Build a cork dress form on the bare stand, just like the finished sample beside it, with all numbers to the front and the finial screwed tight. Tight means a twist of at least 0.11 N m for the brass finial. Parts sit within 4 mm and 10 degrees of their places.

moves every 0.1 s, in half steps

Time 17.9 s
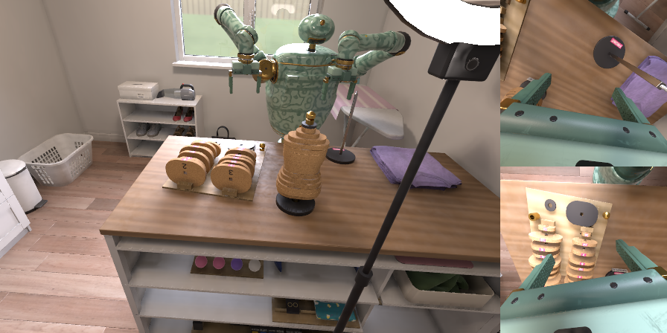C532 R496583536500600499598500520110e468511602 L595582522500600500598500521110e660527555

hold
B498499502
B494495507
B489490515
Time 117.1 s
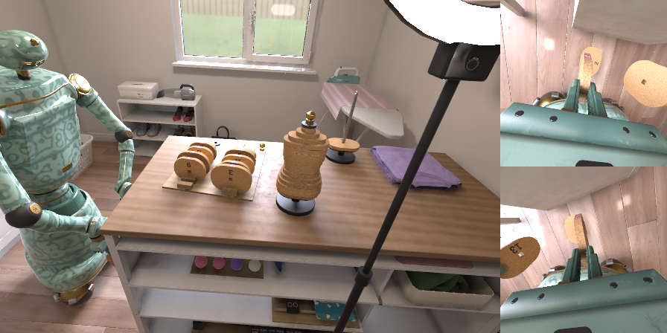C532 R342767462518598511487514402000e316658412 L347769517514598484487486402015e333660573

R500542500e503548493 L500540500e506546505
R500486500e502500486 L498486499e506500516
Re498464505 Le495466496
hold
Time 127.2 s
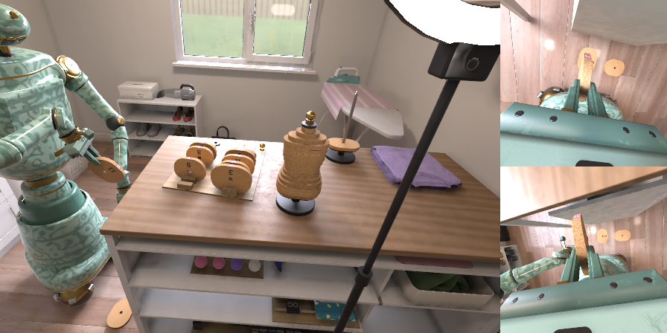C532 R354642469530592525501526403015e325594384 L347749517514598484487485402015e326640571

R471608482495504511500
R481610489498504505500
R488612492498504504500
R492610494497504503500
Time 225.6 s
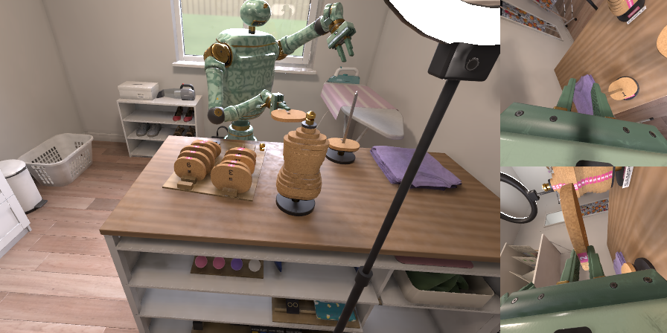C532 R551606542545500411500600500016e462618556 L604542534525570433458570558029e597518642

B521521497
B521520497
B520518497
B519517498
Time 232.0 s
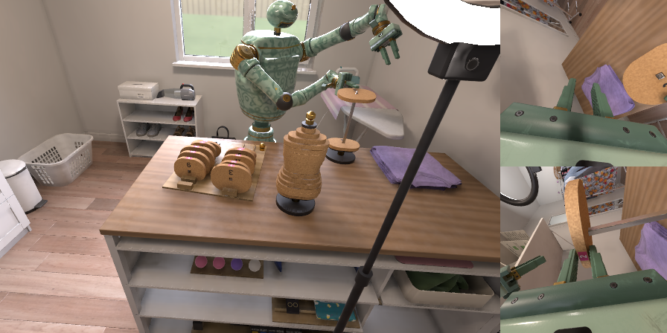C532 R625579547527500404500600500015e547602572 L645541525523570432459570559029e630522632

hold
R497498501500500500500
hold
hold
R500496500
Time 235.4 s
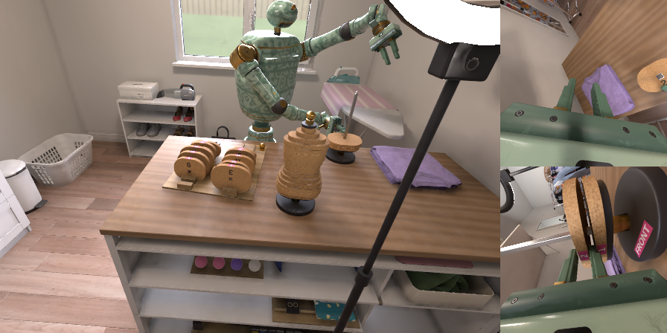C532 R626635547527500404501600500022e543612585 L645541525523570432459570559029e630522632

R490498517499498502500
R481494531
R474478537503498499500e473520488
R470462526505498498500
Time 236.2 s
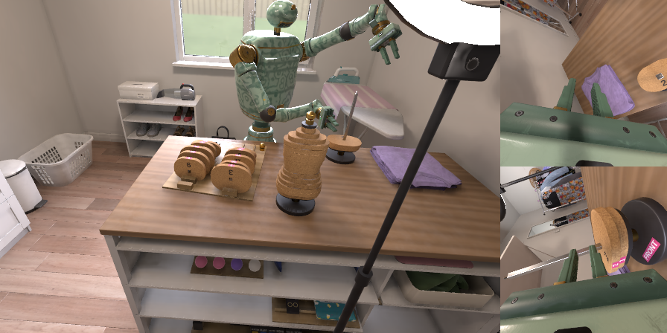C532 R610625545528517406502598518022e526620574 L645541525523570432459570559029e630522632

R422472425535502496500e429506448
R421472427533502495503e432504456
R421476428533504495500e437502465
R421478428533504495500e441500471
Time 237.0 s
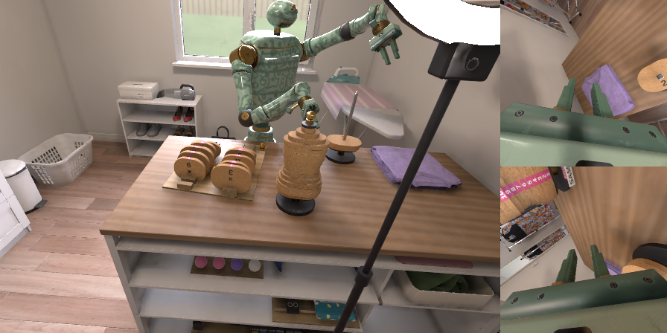C532 R577616514528559424508577563026e499621558 L645541525523570432459570559029e630522632

R414484439530502496500e450488479
R414486439528502495500
R412488438528502495500
R410492441528502495500
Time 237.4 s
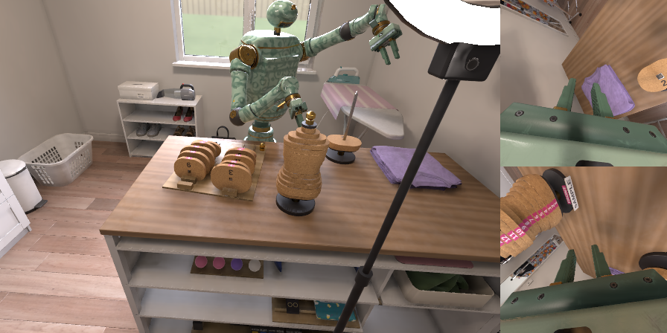C532 R558613501530573438511561578029e488617554 L645541525523570432459570559029e630522632

R409494443527502495500
R409494443524502496500
R410496446524502496500
R408498447524502496500e453470483
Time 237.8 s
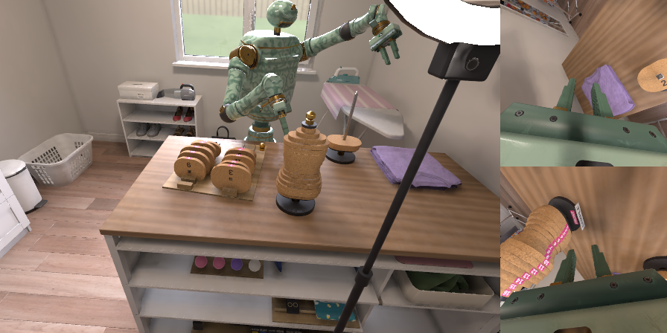C532 R539612488532582453514545588029e477611549 L645541525523570432459570559029e630522632

R405500448522500495500e458472485
R404502450522500495500e462472487
R405504452522502495500e466468487
R405504452520502496500e472466485
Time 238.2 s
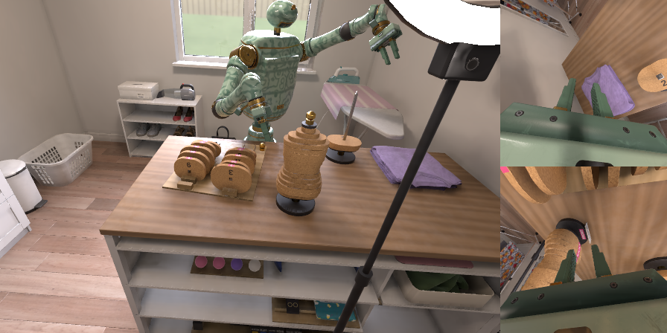C532 R519613477536588468516528595029e468605546 L645541525523570432459570559029e630522632

R401506452518502495500e474466484
R403508453518502495500e481462480
R403510453518500495500e487456474
R401510452518500495500e494448469
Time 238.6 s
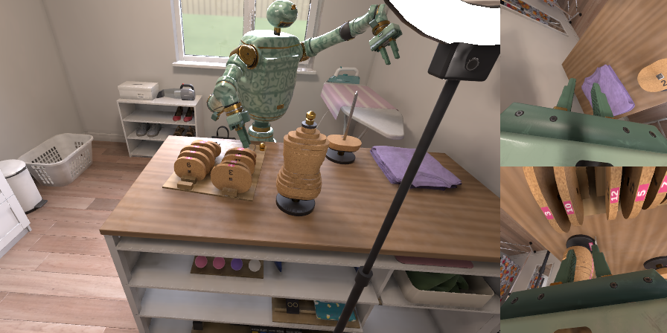C532 R498615467540590480517514598029e464597542 L645541525523570432459570559029e630522632

R407512453517502497500e505440465
R417518455514502498500e514428460
R442530464512502499500
R467536476507502499500
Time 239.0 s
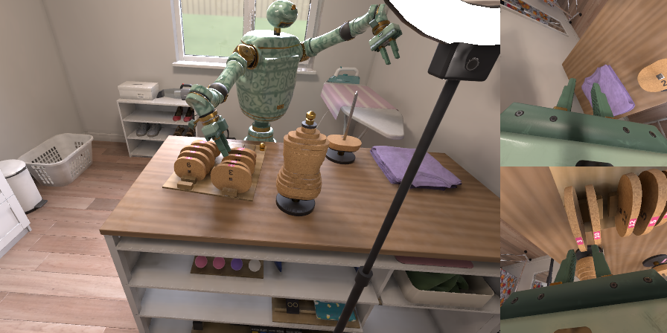C532 R482619458543590491518501598029e467582533 L645541525523570432459570559029e630522632

R488526488
R496508494
hold
hold
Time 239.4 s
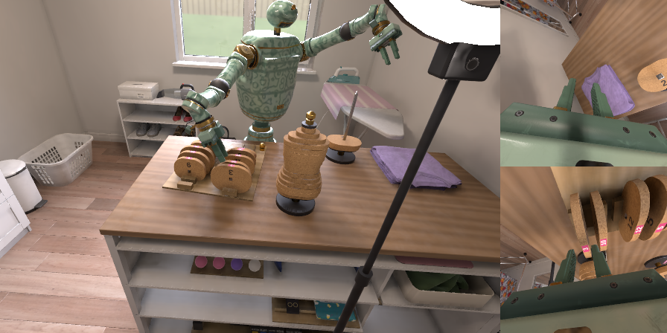C532 R480623456543590492518500598029e468579532 L645541525523570432459570559029e630522632

R500500500
hold
hold
R502500501
hold
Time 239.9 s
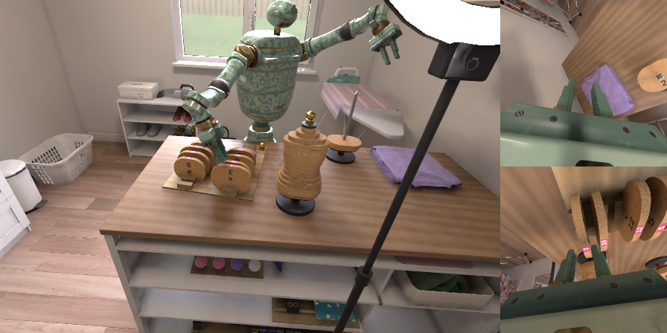C532 R480623456543590492518500598029e469579532 L645541525523570432459570559029e630522632

hold
hold
R508516502
R518534499500500500497
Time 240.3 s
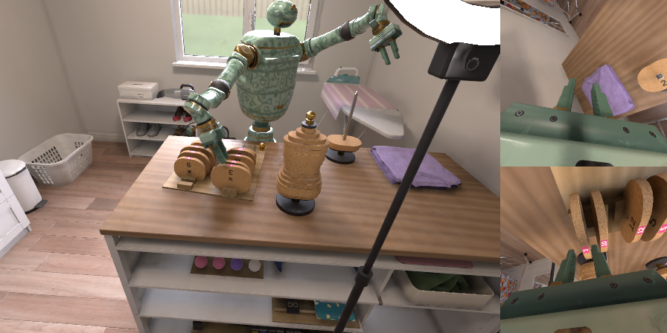C532 R481625456543590492518500598028e469580532 L645541525523570432459570559029e630522632

R521544498
R519540498
R511524501
hold
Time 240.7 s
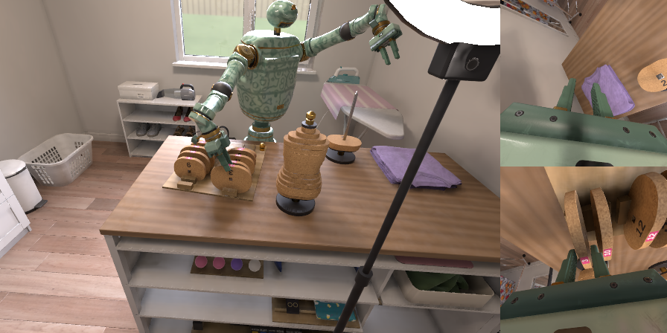C532 R485632456543590492518500598026e471582532 L645541525523570432459570559029e630522632

R500498500
hold
hold
R499498502500500500482
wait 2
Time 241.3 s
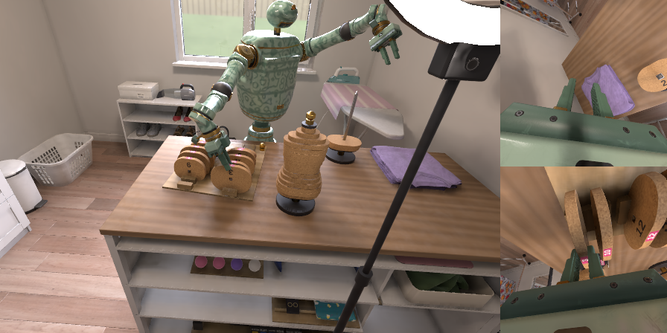C532 R485632456543590492518500598015e471582532 L645541525523570432459570559029e630522632

hold
R500496500
R500474500
R499448502
R506422507495500502500
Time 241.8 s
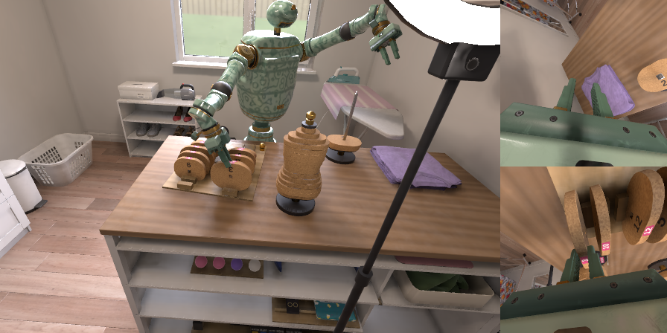C532 R485627456543590492518500598015e471581532 L645541525523570432459570559029e630522632

R513406510488500501500
R521396516484498501500
R528394521482498501500
R542400528479498502500
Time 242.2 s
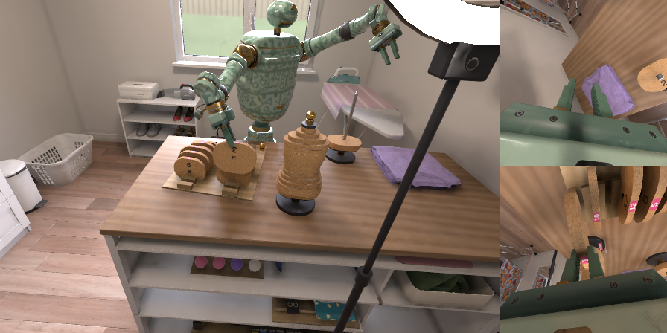C532 R489606458541589481518512598015e466585535 L645541525523570432459570559029e630522632

R554410536475496502500
R569426547472496503500e488526517
R577440553471496502500e496532518
R586456557471496502500e505536518
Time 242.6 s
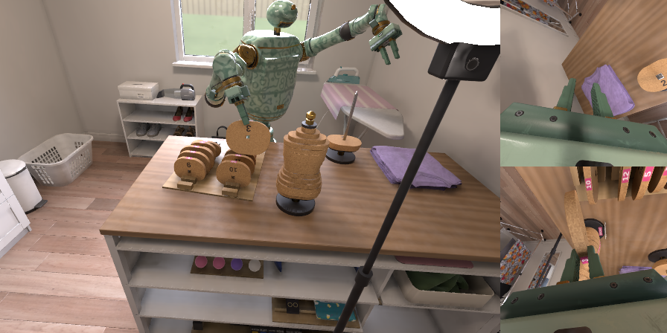C532 R502590467539585464516532593015e463590538 L645541525523570432459570559029e630522632

R590468559471496502500e513538515
R592476560469494501500e521538512
R592476560469494501500e528534511
R592476560468496503500e534528507
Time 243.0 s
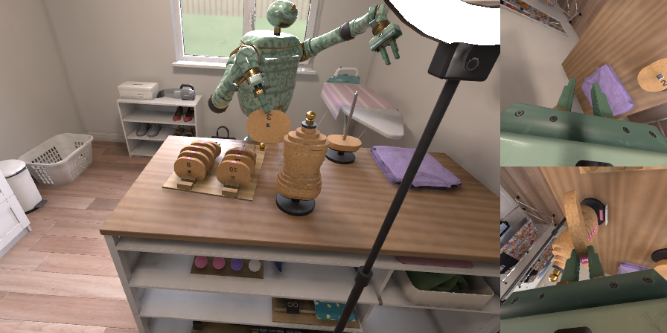C532 R521584479538575447513553584015e467598541 L645541525523570432459570559029e630522632

R591476561468496503500e541524501
R591476561469496501500e547522499
R591476561469496501500e554518498
R589474560468496503500e563514496
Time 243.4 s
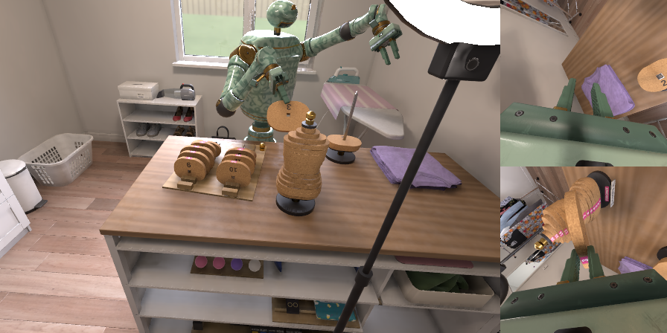C532 R540579492538561431510571569015e477602541 L645541525523570432459570559029e630522632

R591474561470494504500e570512497
R591474561470494504500e574510501
R591472561468496503500
R590472563469496501500
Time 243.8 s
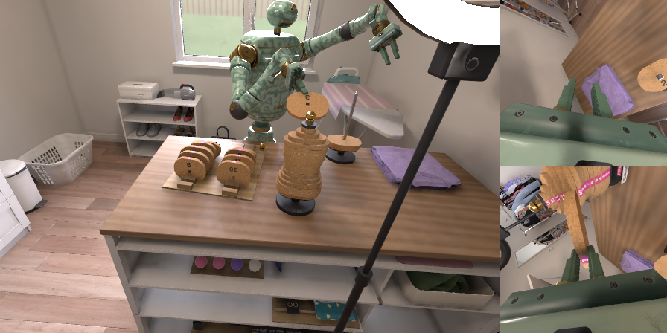C532 R559574505539545420506586551015e493604541 L645541525523570432459570559029e630522632

R588474562469496501500
R588476562470496504500
R591478561470496504500
R593480562472498503500e574480507
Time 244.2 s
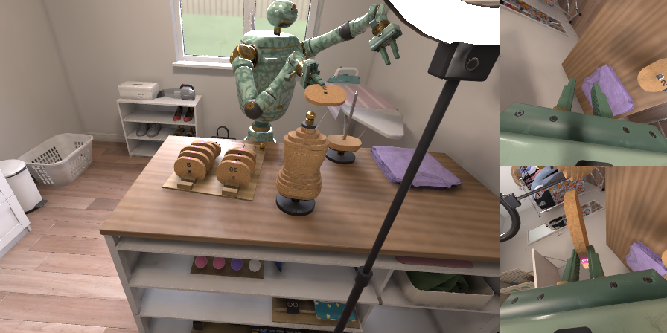C532 R579568518540527412503595530015e510603543 L645541525523570432459570559029e630522632

R591484561475498502500e573476509
R591488561477500503500e576478517
R591492561479500502500e577478524
R591496561481502502500e575478532
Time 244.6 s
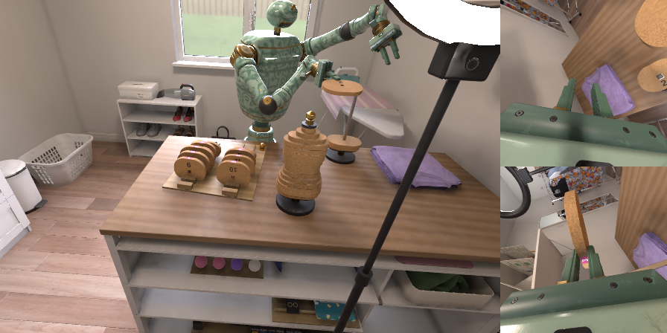C532 R598566532539512409501599513015e527599548 L645541525523570432459570559029e630522632

R593502562484502501500e577476539
R590506559487504500500e574476545
R583512554488504501500
R565522541493502501500
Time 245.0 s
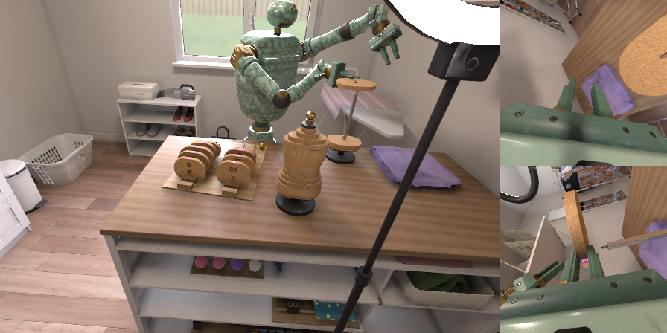C532 R617567544535501407501600502015e543594558 L645541525523570432459570559029e630522632

R541532525497500501500
R517524510499500502500
R504510502
hold
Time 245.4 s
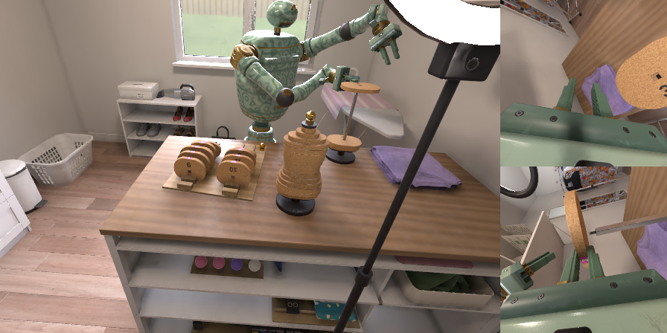C532 R623571548535500406500600500015e546594562 L645541525523570432459570559029e630522632

hold
R495500506
R490502508
hold
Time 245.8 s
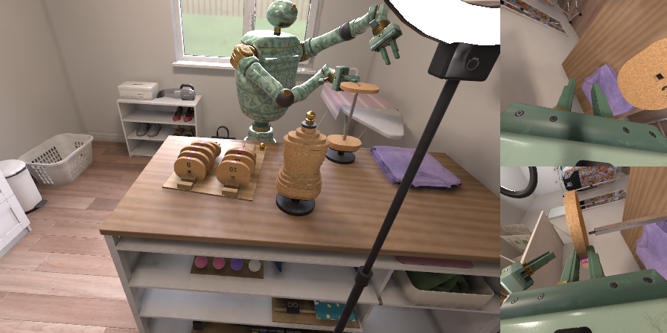C532 R622572549535500406500600500015e545595562 L645541525523570432459570559029e630522632

hold
hold
R499498502
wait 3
R498498504
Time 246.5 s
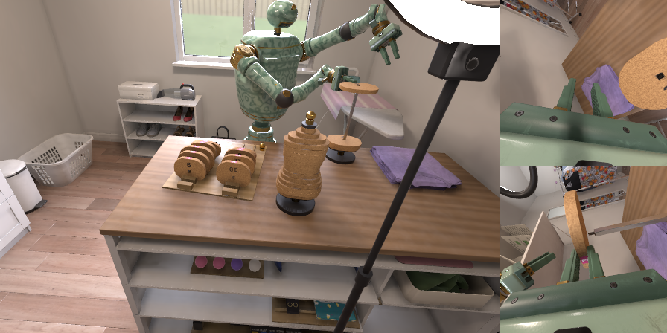C532 R622572549535500406500600500015e545595562 L645541525523570432459570559029e630522632

hold
hold
hold
R498508499
R499518497
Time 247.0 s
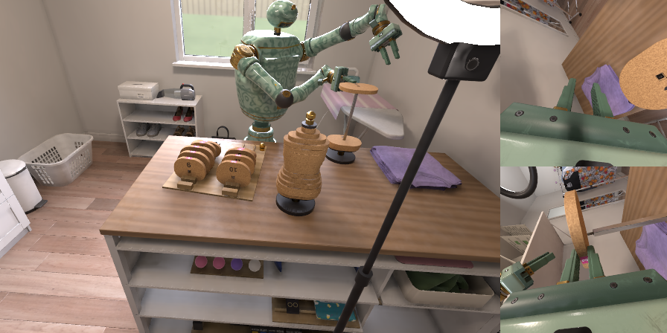C532 R621573549535500406500600500015e545595562 L645541525523570432459570559029e630522632

R499520497
R498518499
R497516501
R499514502
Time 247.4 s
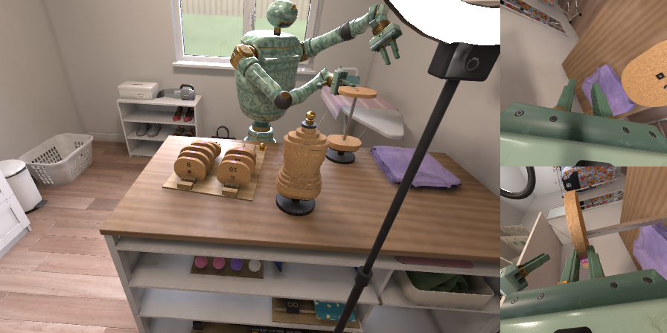C532 R621577549535500406500600500015e544597562 L645541525523570432459570559029e630522632

hold
R500502500
hold
hold
R499526502
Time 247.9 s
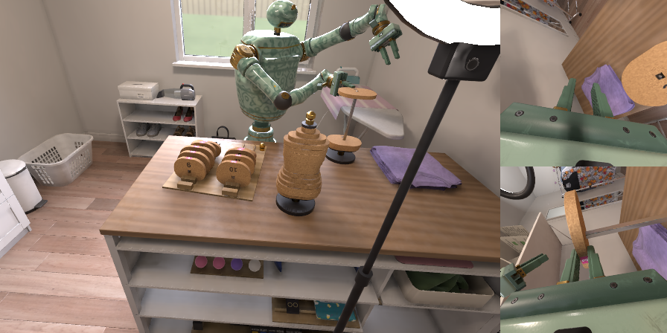C532 R621578549535500406500600500015e544598562 L645541525523570432459570559029e630522632

R499554502e488516501
R500578500e484522501
R500590500e483526508
R499600502e483528512
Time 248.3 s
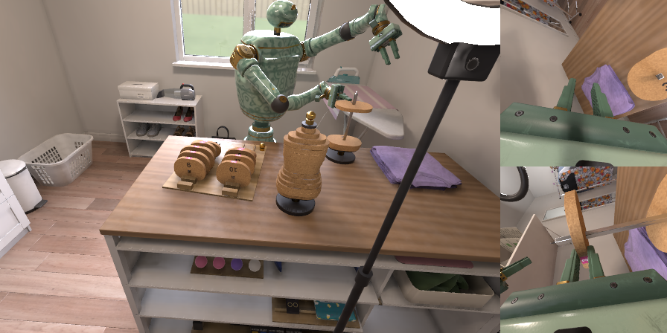C532 R621596549535500406500600500015e541602563 L645541525523570432459570559029e630522632

R499602502e484528515
R500602500e490526517
R500600500e493524521
R500594500e496520523
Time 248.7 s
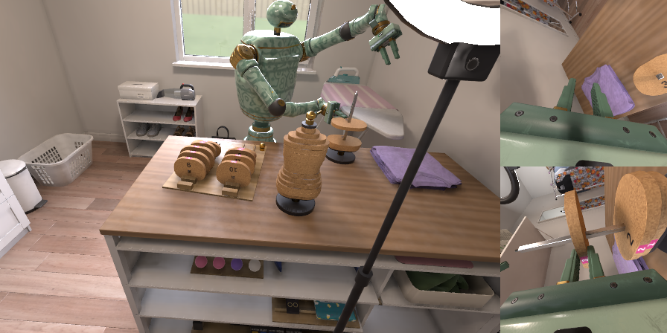C532 R621617549535499406500600499015e538608567 L645541525523570432459570559029e630522632

R500584500e500516524
R500564500503500499500e502512521
R500544500503500499510e502508514
R500522500502500501506
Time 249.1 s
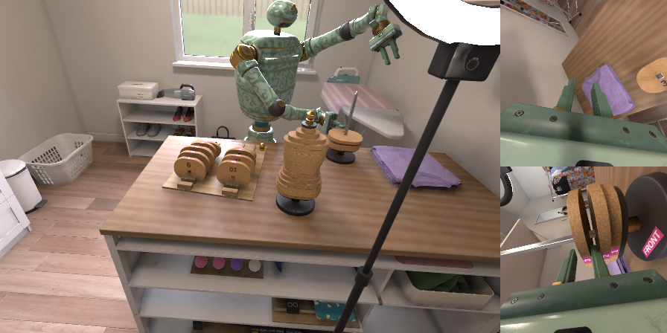C532 R621630549535500406500600500025e538611572 L645541525523570432459570559029e630522632

R501508503
hold
R499498502
hold
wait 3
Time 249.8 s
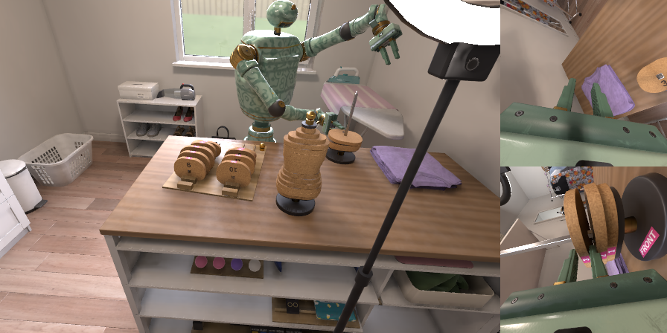C532 R621630549535500406500600500022e538611572 L645541525523570432459570559029e630522632

R493498516
R485494533
R478476534
R472458522504502500500
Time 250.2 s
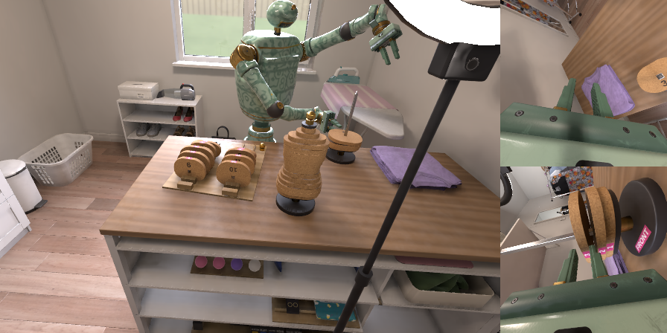C532 R619630553535501406500600501022e536613573 L645541525523570432459570559029e630522632

R451452493517502501500
R426460464528500502503e430512442
R411466448532500502500e417508436
R409470445534500502500e415508446
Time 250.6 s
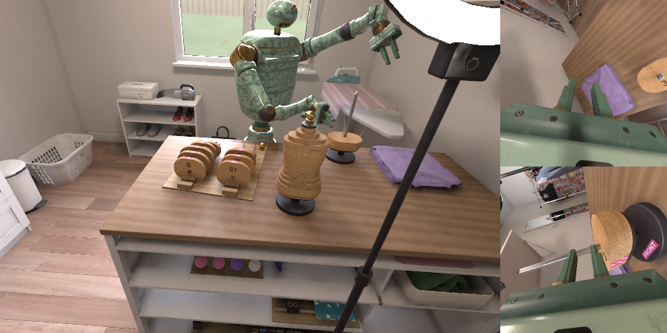C532 R605620548535518408498598519024e523615563 L645541525523570432459570559029e630522632

R409472445536500503500e413508456
R409472445536500503500e415506465
R406472446536502503500e418502473
R405474448534502502503e421500479
